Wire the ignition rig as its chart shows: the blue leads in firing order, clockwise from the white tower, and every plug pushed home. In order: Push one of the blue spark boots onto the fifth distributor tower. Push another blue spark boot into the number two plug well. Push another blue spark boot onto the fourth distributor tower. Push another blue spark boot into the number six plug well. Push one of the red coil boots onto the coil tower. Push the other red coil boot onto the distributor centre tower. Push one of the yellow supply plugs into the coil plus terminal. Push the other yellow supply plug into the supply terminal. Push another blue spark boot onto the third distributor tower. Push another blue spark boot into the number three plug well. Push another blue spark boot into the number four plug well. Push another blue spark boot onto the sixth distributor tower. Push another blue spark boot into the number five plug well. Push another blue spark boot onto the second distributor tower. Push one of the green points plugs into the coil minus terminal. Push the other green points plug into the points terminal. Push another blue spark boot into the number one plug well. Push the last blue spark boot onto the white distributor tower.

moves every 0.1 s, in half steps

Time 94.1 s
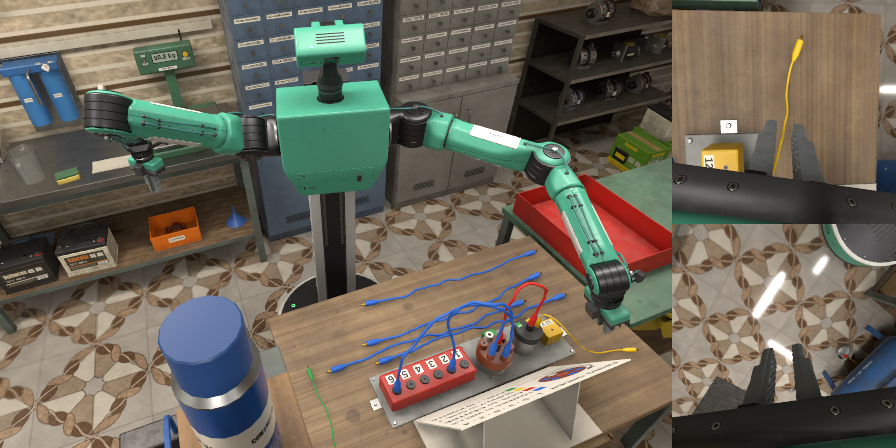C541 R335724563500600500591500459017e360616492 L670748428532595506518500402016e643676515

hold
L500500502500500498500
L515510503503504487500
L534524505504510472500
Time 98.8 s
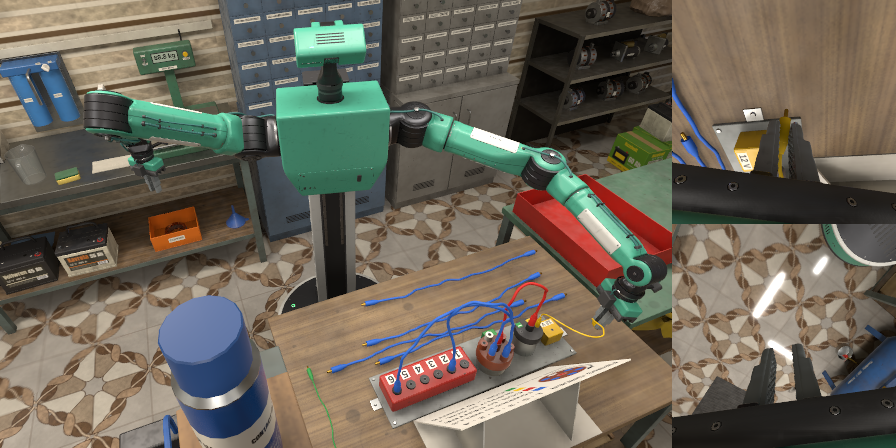C541 R335724563500600500591500459017e361617491 L671758438474597498506500400010e644683519

L441486513496496556500
L441490511496496554500
L439490512497496552500
L435494513498498546500
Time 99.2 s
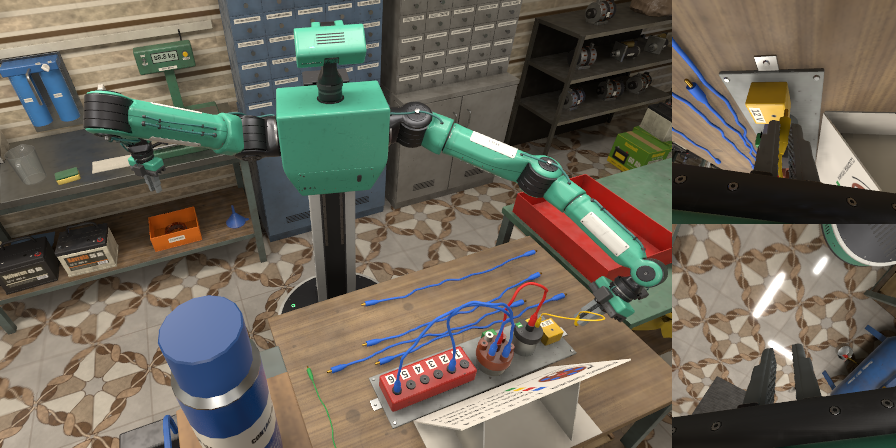C541 R335724563500600500591500459017e361617491 L658757439440580495509500400010e642689518

L431498512498498535500e501518514
L439508512497498521500e508510525
L453516511498498509500e509504523
L475512506e503504514
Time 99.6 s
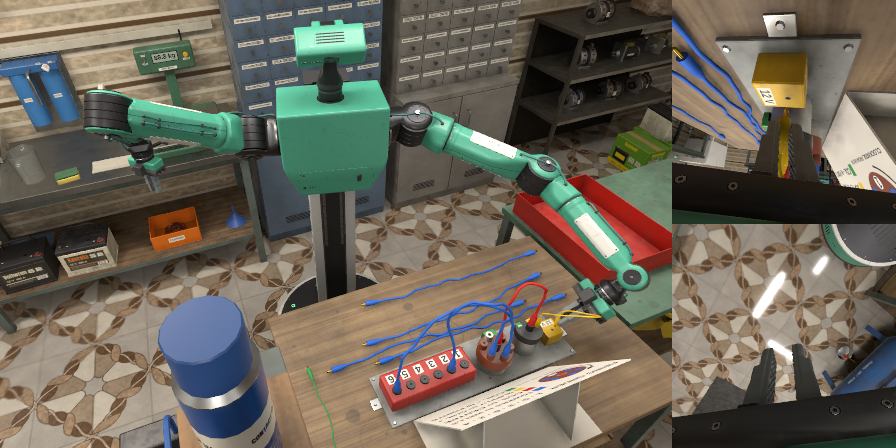C541 R335725563500600500591500459017e360616492 L647759441430571493510500401010e643691523

L490504502
L498498500
hold
hold
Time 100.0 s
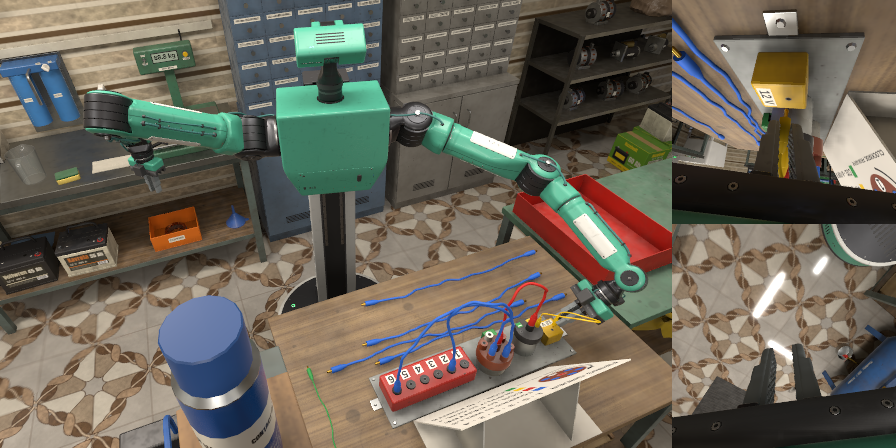C541 R335724563500600500591500459017e361616492 L647759441430571493510500401010e644691523

hold
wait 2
L498500500
L498504500
L498506500
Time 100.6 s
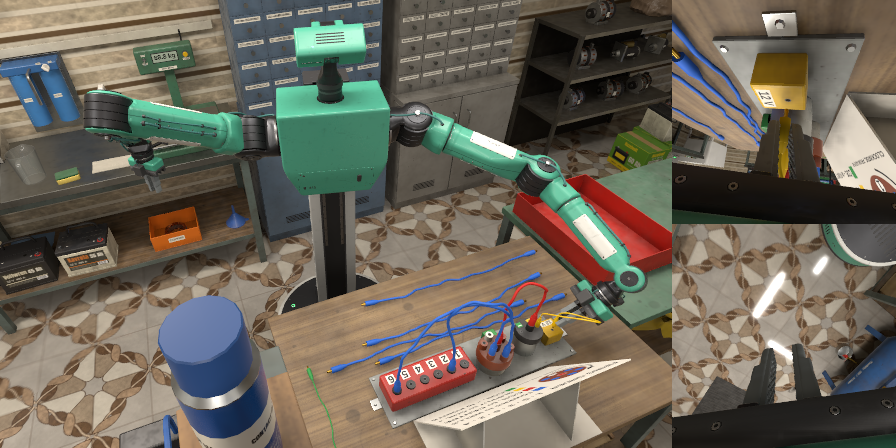C541 R335725563500600500591500459017e361616492 L646760441430571493510500401010e643692523

L500508502
L500510502
L498510502
L498510502
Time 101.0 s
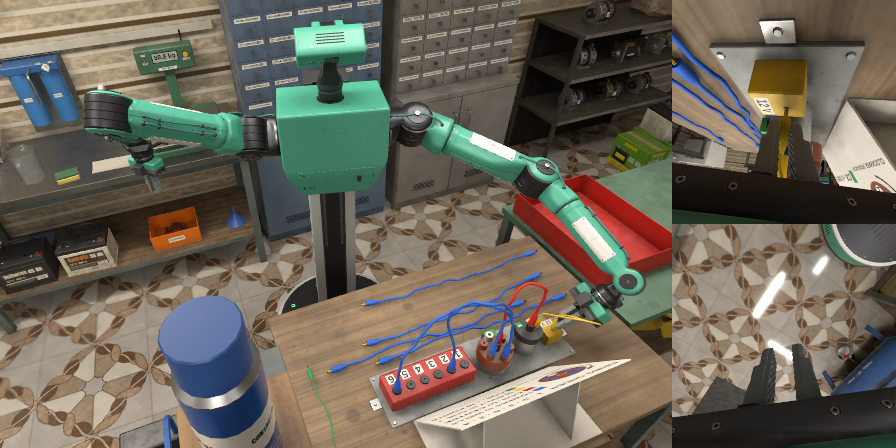C541 R335724563500600500591500459017e361616492 L646763441430571493510500401010e643693522

L498510502
L498512502
L498512502
L496514501
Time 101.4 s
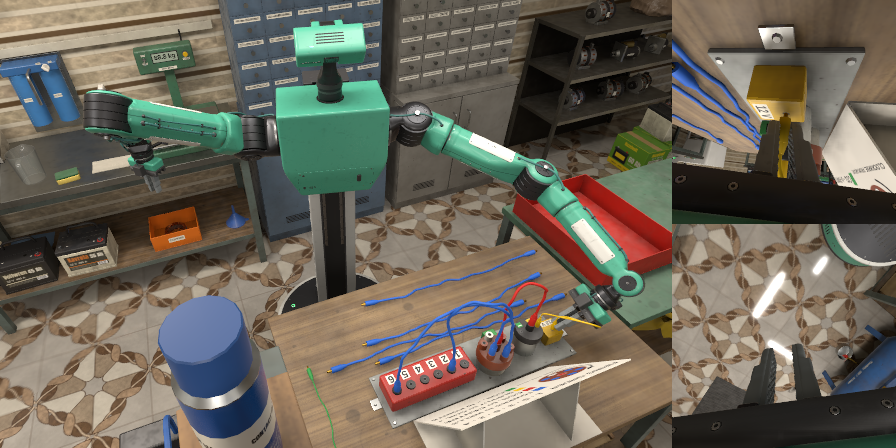C541 R335725563500600500591500459017e361616492 L647764441430571492510500401010e642694521

L496516501
L496520501
L496522501
hold
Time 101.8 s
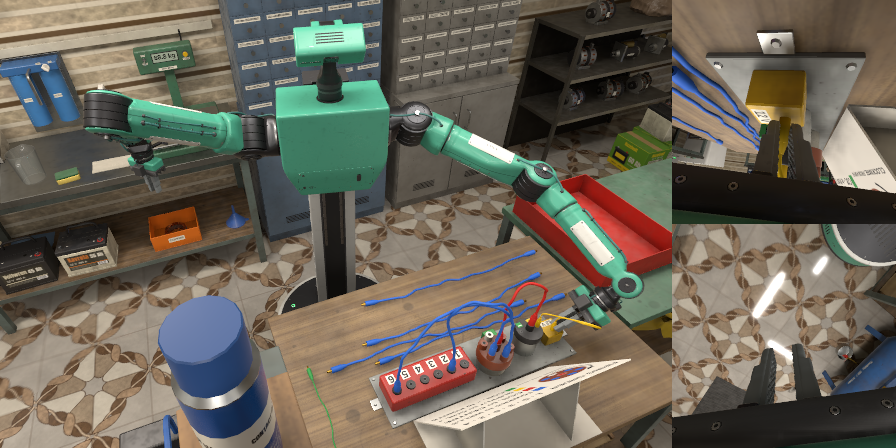C541 R335725563500600500591500459017e361616491 L647765441429570492510500401010e641695520

hold
hold
L498506502
L499500504502500498510
L499498504502500498506
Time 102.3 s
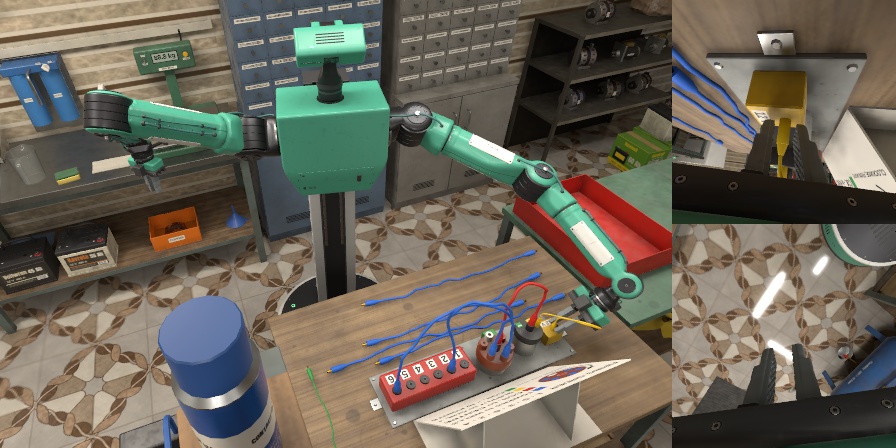C541 R335725563500600500591500459017e361616491 L646766441430571493510500401020e641695520

L503494503
L509486504
L515476503
L530458504
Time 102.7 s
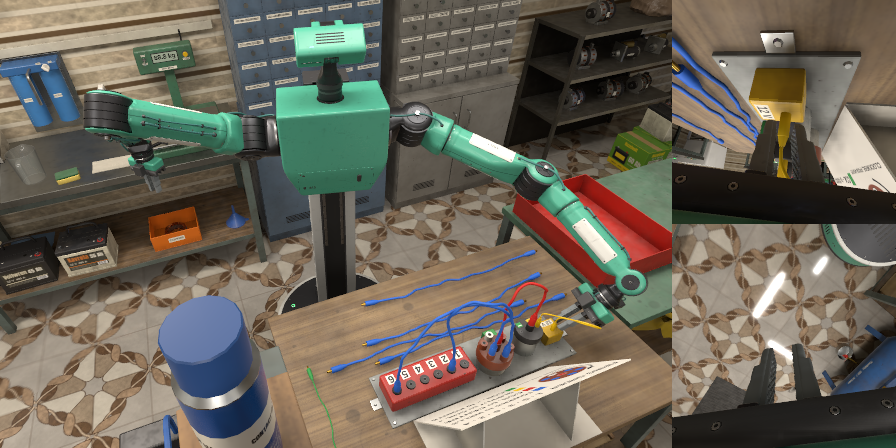C541 R335724563500600500591500459017e361616492 L649762441430571493510500401016e642694521

L542444505
L549438507
L545438506500500498500
L525446502502500483500
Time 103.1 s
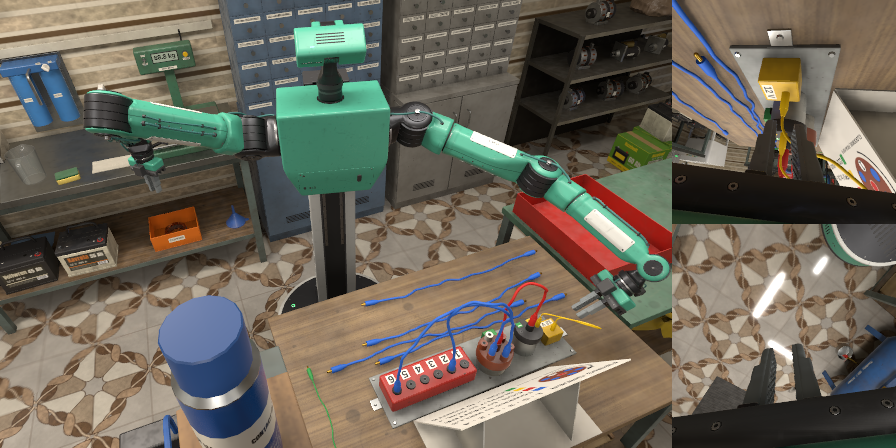C541 R335724563500600500591500459017e361616492 L659750442431572493511500401016e642689519

L506458501503500467506e530454542
L495476503504500456500e530452553
L491490504503500452500
L486506503503500458500
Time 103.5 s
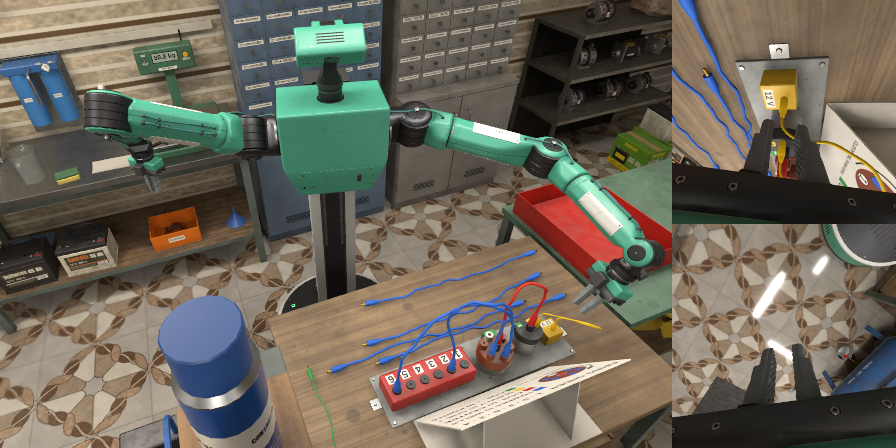C541 R335725563500600500591500459017e360616492 L658746442458590495510500401022e648680529

L489514505503500469500
L493512504502500483500
hold
hold
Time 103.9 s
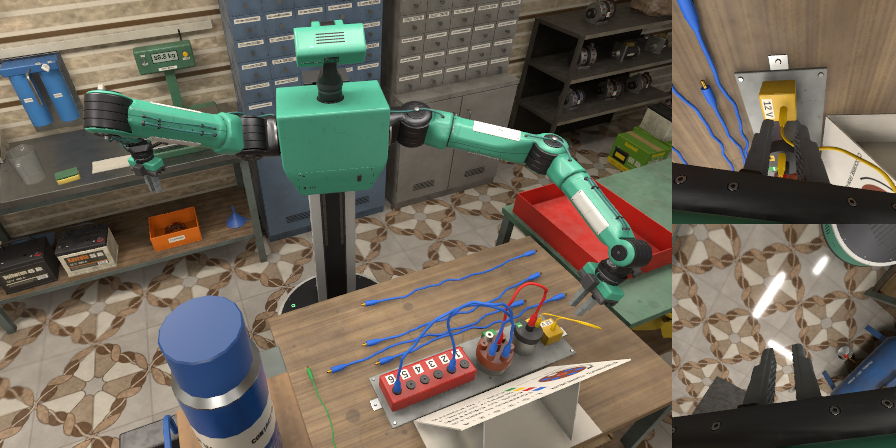C541 R335724563500600500591500459017e361616492 L657748443468595497511500401022e649679532

hold
B500497502
B502486510
L497498503 B504472520
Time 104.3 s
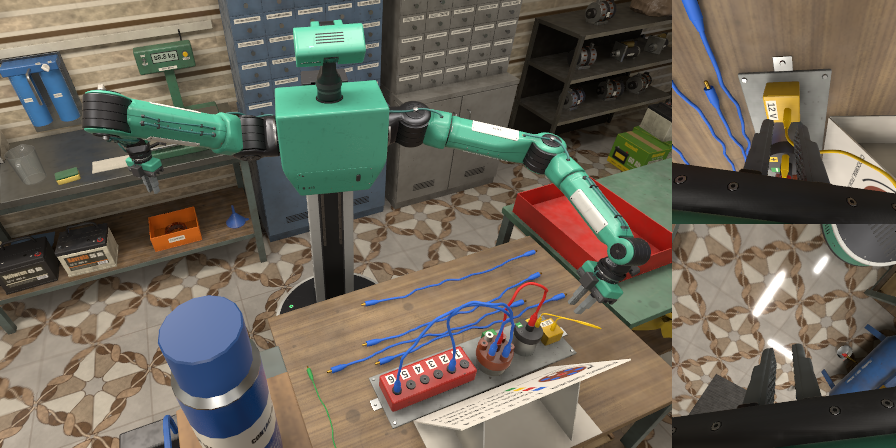C541 R334724561500600500592500460017e359616490 L657749444467594496512500401022e647679533

L492496500500500498500 B507459531
B508448538
B509441543
L498496502 B510440545
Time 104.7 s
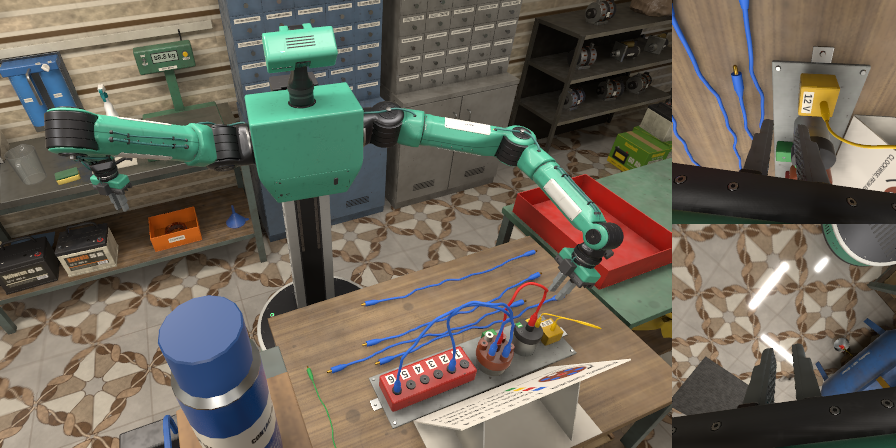C541 R312725535500600500596500472017e348617471 L646748458469595492524500403022e630679545

B510442544
B509448539
B507457532
B504470523
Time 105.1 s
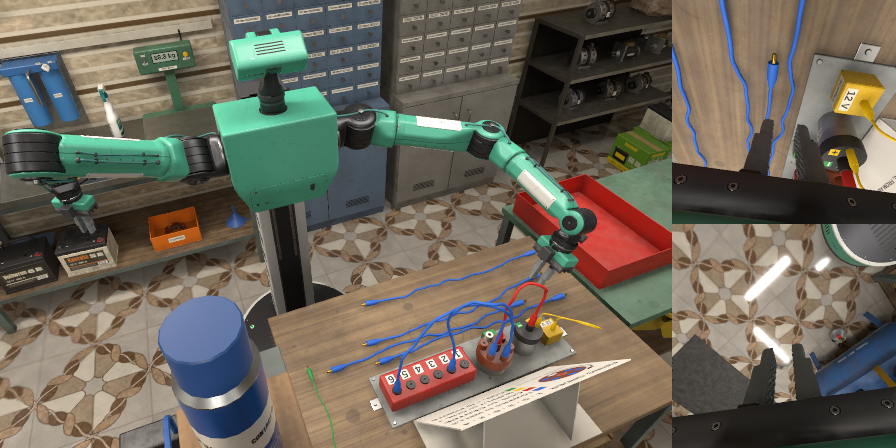C541 R296725509501600501598500482017e339616448 L637748469470595489534500406022e611679555

B502485512
hold
hold
hold
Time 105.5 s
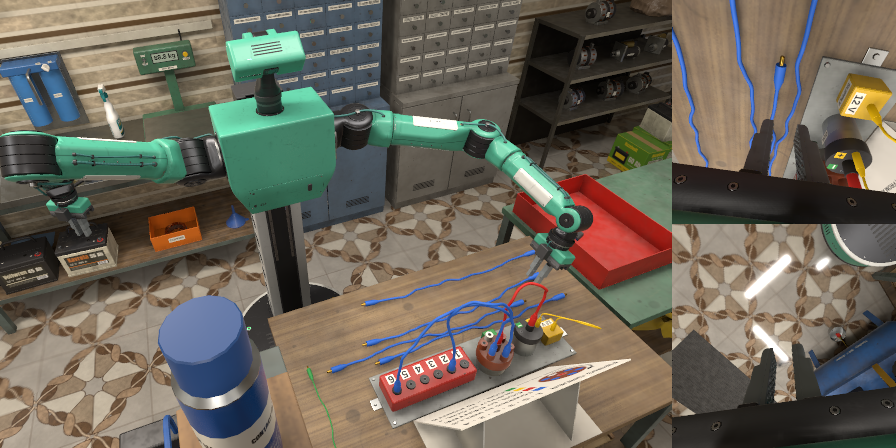C541 R296724507500600500599500483017e338616444 L637748472470595488535500406022e607679556

hold
hold
hold
hold
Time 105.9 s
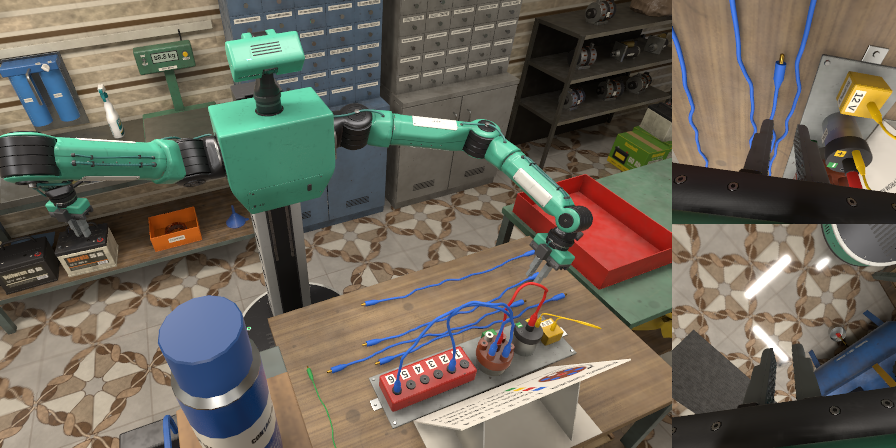C541 R295725507500600500599500483017e338616444 L637748471470595489535500406022e607679556

hold
L485494499506500488500
L470488496510500473500
L467494497513500460500
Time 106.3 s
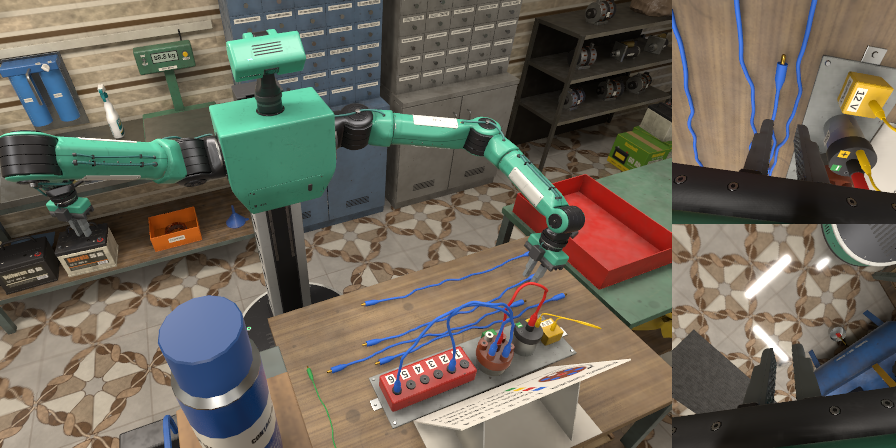C541 R296724507500600500599500483017e338616444 L634747471482598493535500406022e608677558

L473506500516500451500
L477518499519500448500
L479524497519500447500
L479528497521500446500
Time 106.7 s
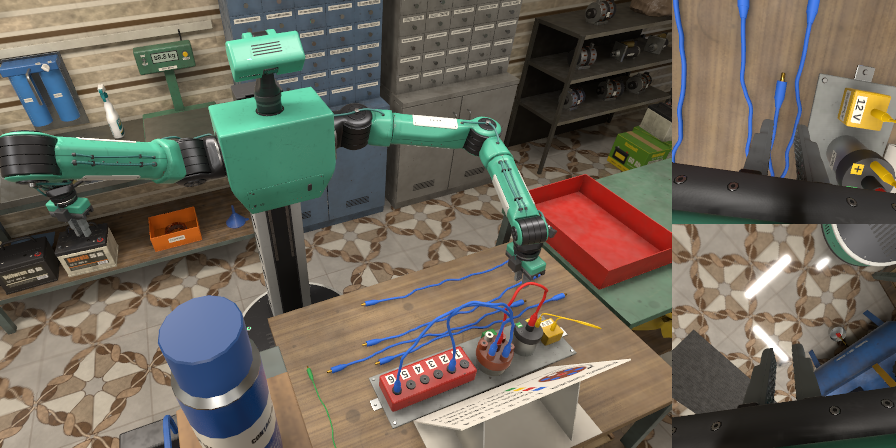C541 R296725507500600500599500483017e338616444 L629751470515599505535500406022e608677557

L480532501521500446500
L482536502521500448500
L484540502519500448500e490526439
L486546501516500453500e487528435
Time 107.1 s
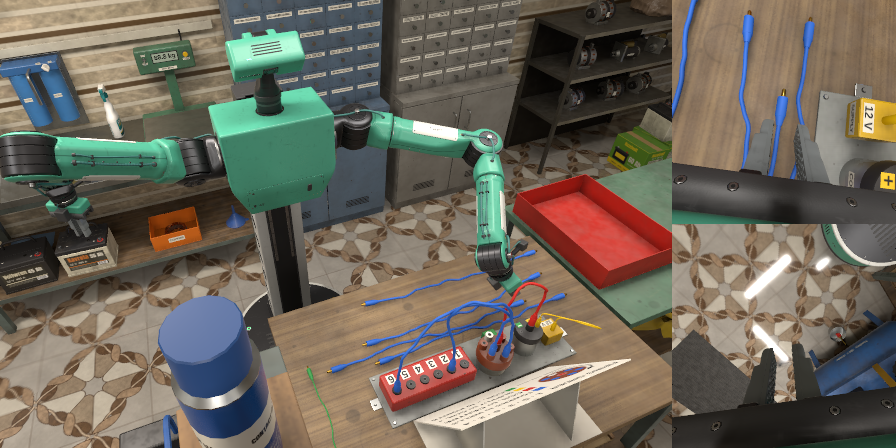C541 R296725507500600500599500483017e338616444 L625760470555581521535500406022e606682546

L490552502514500462500
L495556505509500475500
L499552504504500489500
L501532504
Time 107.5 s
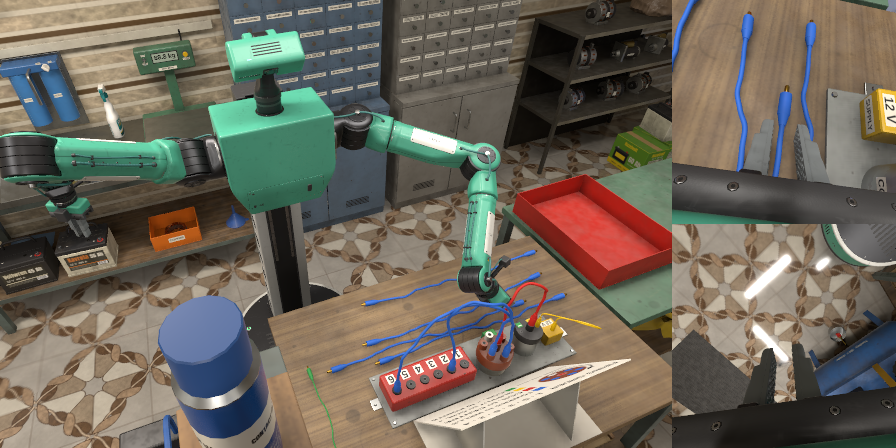C541 R296725507500600500599500483017e338616444 L625771470566571525536500407022e604688538

hold
L498500502
hold
L505500503
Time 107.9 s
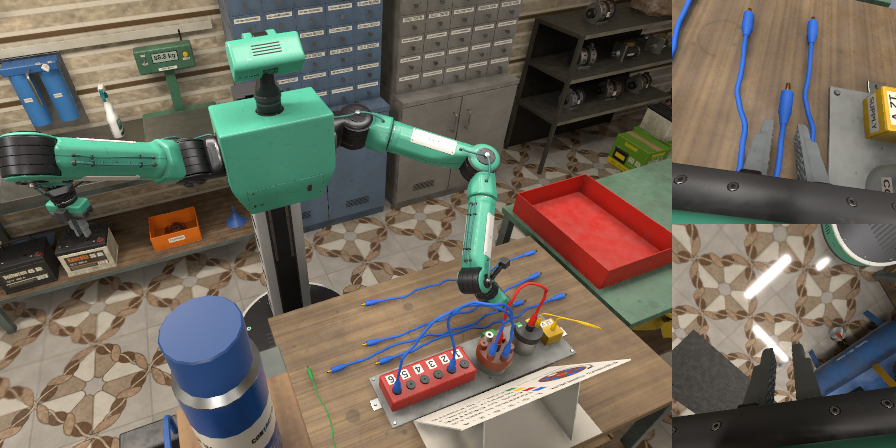C541 R295725507500600500599500483017e338616444 L624771470566571525536500407022e603689537

L525502511
L545508518
L548516520
L536524514
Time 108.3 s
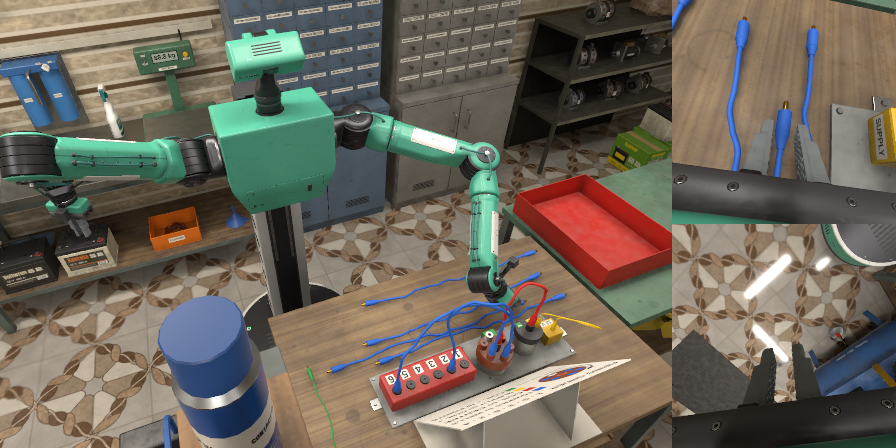C541 R296725507500600500599500483017e338616444 L633774473566571525536500407022e604689540

L523524509
L514522507
L507516505
L500510502
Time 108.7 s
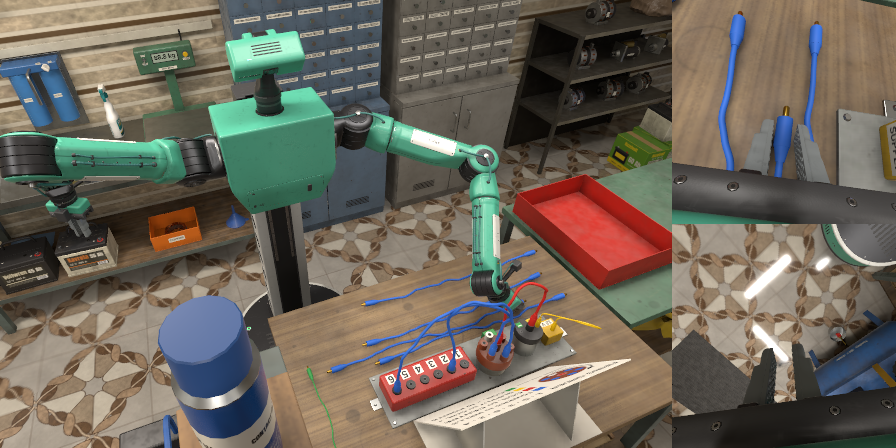C541 R296725507500600500599500483017e338616444 L635779474566571525536500407022e603691540

L498506502
L498506502
hold
L500506502
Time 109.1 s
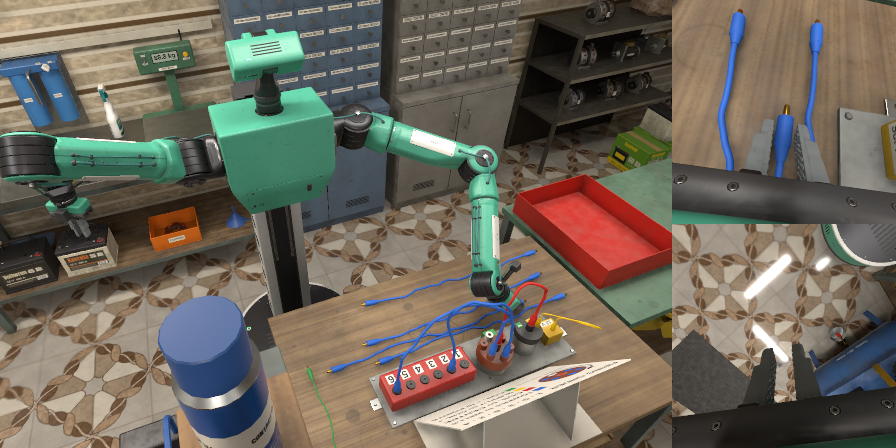C541 R295725507500600500599500483017e338616444 L635779474566571525536500407022e603692539

L500506502500500502478
hold
hold
hold
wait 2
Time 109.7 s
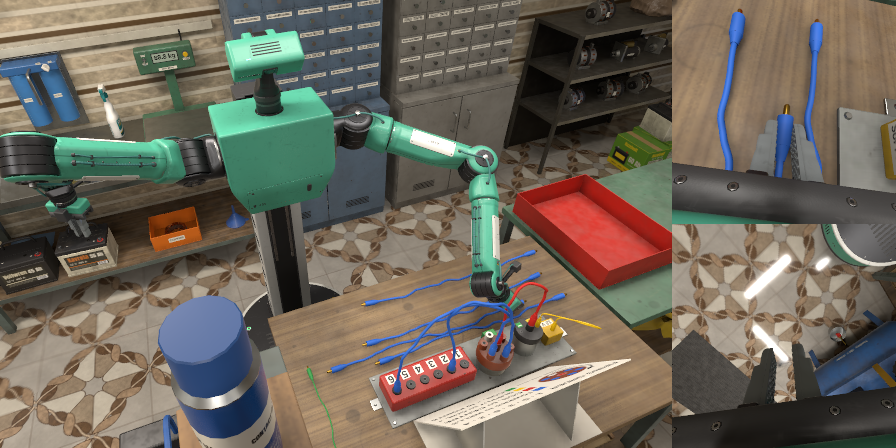C541 R295725507500600500599500483017e338616444 L635779474566571525536500407015e603692539

L499474513500496500500
L498442525500490500500
L493412543498474502500e515458531
L485400551497458505500
